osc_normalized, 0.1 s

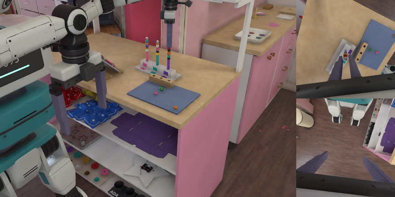R 371 37 235, 0 0 -100, 0 100 0, 128. L 224 754 182, 0 0 -100, 46 -89 0, 21. Base. Camera 853 -380 665, -47 71 -52, 84 55 -1

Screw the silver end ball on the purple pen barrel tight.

[0.000, 0.000, 0.000, 0.000, 0.000, 0.000, -1.00, 0.000, 0.000, 0.000, 0.001, 0.005, 0.000, 0.86, 0.000, 0.000, 0.000]
